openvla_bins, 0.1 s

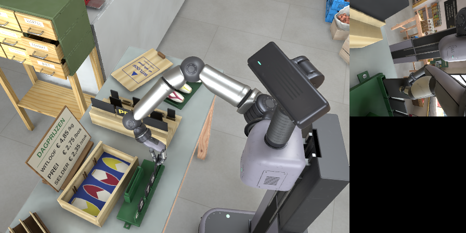R -68 172 1347, -4 86 50, 99 10 -10, 0, tips 13 32 105, 18 45 106, 3 45 105, -10 45 101. Base. Camera 2123, 0 -60 -80

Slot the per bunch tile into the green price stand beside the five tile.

128 129 129 126 134 130 0 128 128 128 128 128 128 128 128 128 128 128 128 128 128 128
